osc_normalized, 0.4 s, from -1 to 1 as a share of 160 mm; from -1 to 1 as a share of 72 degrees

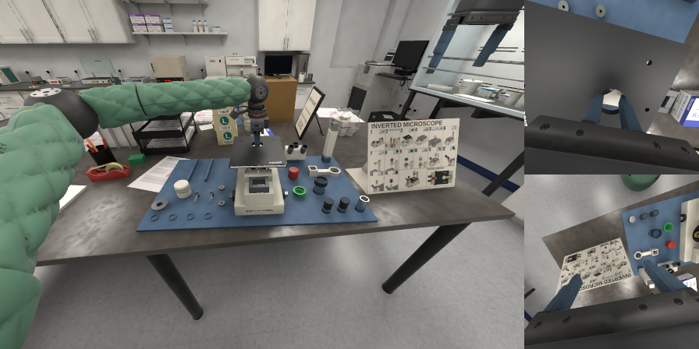R 678 -528 1377, 0 0 -100, 0 100 0, 110. L 797 -2 1081, 1 0 -100, 100 2 1, 27. Base. Head -1 36. Camera 151 -6 1416, 80 -2 -60, -3 -100 0

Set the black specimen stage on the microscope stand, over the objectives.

[0.000, 0.000, 0.000, 0.000, 0.000, 0.000, -1.00, -0.002, 0.000, -0.009, 0.000, 0.000, 0.000, 0.24, 0.000, 0.000, 0.000, 0.000, 0.000]
